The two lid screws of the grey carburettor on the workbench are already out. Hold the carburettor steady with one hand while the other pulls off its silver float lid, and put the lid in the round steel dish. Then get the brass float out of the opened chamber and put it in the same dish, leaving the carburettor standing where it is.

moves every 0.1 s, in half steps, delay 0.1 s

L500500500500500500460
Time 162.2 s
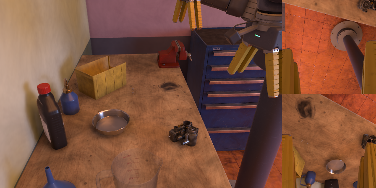C530 R544562497500600500537500407110e532527579 L571572387500600500462500593110e633515327

R499506503498502494500 L499504503500496500460
R498516507494504483500 L496510506500492500460
R494532508490506468500 L490518514500486500500
R492546509485508452500 L485524519500478500460
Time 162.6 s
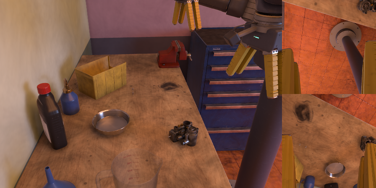C530 R544564497509600497535494407110e532531580 L570573388500600500459500591105e632515327

R493554504485510440500 L483534525500468500460
R495554497485510435500 L480540530500462500460
R496554487487510433500 L477544533500460500466
R496554480489508432500e498614486 L476546535500458500500
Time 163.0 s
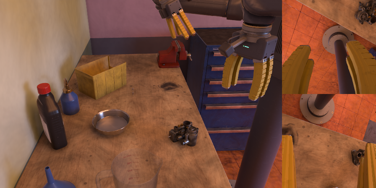C530 R542575498550585485521471406110e531552586 L566580393500600499438501578054e625517329

R496552470489508432500 L476548535501456502500
R497550459489510432500 L476548535503456501500
R498550448487512435500 L478548535503456501500
R495552439485514435500 L476548535500456500500
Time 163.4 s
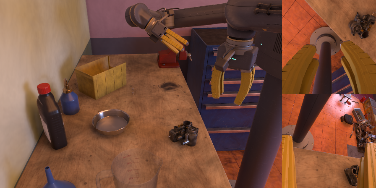C530 R542586490584549475496459409110e531576581 L561591401500600500416500554041e613520332

R491552427486520437500 L476546535500456500500
R489558415486524437500 L476546535501456502500e452520522
R484564404489530447500 L475548533501456502500
R481570397494536456500 L475548533501456502500
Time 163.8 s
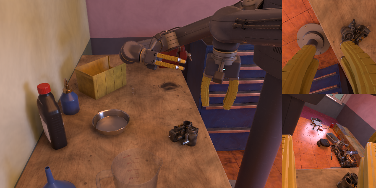C530 R540598474591504459464460416110e536601569 L555601409500600499403500524041e602525337

R477574396505540469500 L473552534503458501500
R476580399515538481500 L473556532502462499500
R475584403529536491500 L472554524500468500500
R478590406539536498500 L472550517501476502500
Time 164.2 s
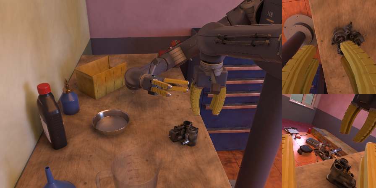C530 R535615452576489436436475428110e544620558 L549613415501600500400501494041e591532342

R480588414546534504500 L474546511501484502500
R483584421549532509500 L477542505501490502500
R487568439545526509500 L480534502
R493546458534520508500 L487524500
